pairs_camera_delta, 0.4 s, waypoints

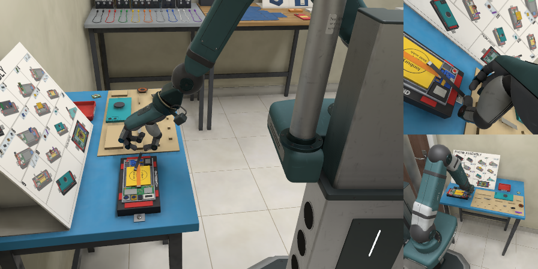R -161 42 901, -7 84 54, -100 -7 -1, 6, tips 18 32 106, 18 62 108, 6 44 74. Base. Camera 542, 3 -85 -53

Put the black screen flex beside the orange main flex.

position x=+0 y=+8 z=+5 rotation rx=+0.0 ry=+0.1 rz=-0.3 grip=+1 thumb thumb_x=+0 thumb_y=+0 thumb_z=+0 index index_x=+0 index_y=+0 index_z=+0 middle middle_x=+0 middle_y=+0 middle_z=+0 | base forward=+0 left=+0 turn_left=+0.0
